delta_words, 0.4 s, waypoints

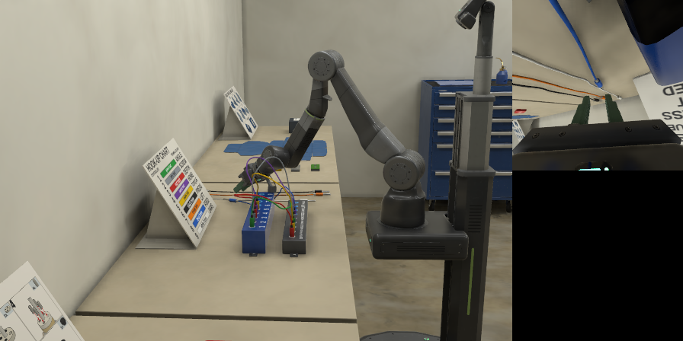R -74 628 2170, -58 65 50, -67 -2 -74, 28. Base. Camera 1487, -1 25 97, 100 2 0

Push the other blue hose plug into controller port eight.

R left 2 down 7 near 2 tipaway 1 ccw 3 B500500500
